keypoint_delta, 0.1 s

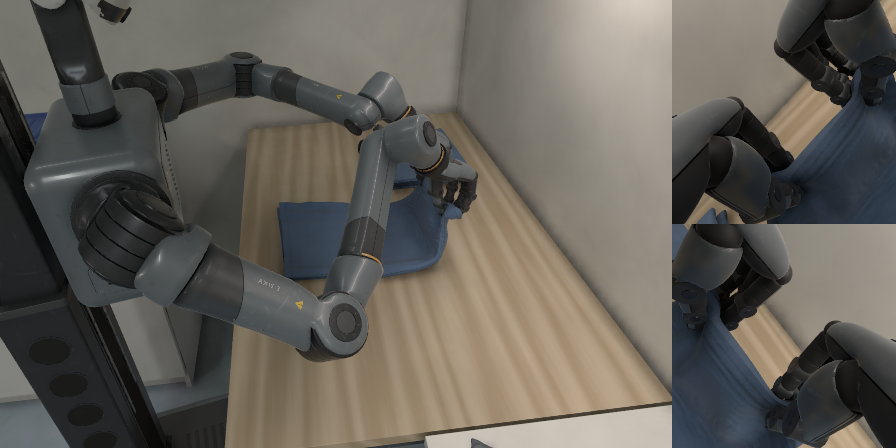R 204 575 853, 5 100 3, 87 -6 49, 3, tips 16 31 124, 24 50 125, 6 51 126, -13 48 122. L 186 576 955, 5 100 0, -99 5 15, 3, tips 16 -31 124, 24 -51 125, 6 -50 126, -13 -48 121. Base. Camera 705, -2 58 81, 100 4 0

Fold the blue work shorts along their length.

R476478494506499504498499500t504531488i498483492m500489494r500500500 L474477498509500497500500499t504469488i499517492m500511494r500500500 B500500500
